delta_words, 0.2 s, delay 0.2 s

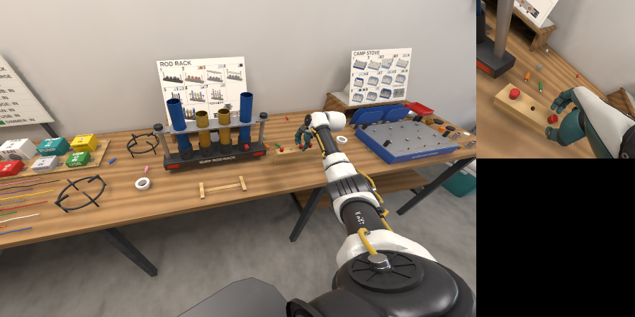R 312 556 669, 0 100 0, -23 0 97, 34, tips 14 22 125, 24 72 126, 6 72 125, -10 40 66, -21 39 59. Base. Head -28 42. Camera 649, 1 70 72, 100 -1 0

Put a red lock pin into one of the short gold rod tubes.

R right 1 down 1 near 1 tipaway 0t500500500i500500500m500500500r500500500l500500500 B500500500
